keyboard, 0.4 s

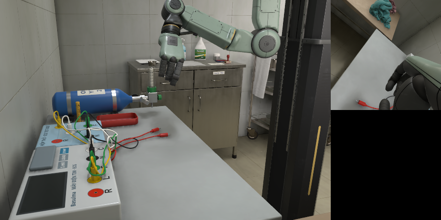R 16 198 972, -18 98 10, 10 11 -99, 10, tips 22 36 129, 23 77 131, 8 52 89, -14 48 79. Base. Camera 385, 0 29 96, 100 0 0

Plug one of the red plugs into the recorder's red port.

B 26 0 0.0
